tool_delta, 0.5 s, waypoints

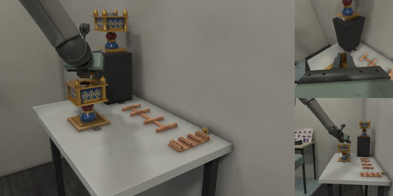R -184 193 836, 3 50 87, 100 0 -3, 16. Base. Camera 357, 0 32 95, 100 -1 0

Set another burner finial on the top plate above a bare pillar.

R499500500507500496484 B500500500
